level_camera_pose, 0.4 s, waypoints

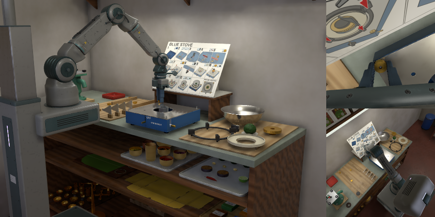R -18 417 1958, -1 100 0, 47 1 -88, 24. Base. Camera 508, 0 23 97, 100 0 0
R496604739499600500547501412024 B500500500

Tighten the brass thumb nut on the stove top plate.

R496604739499600500526500404000
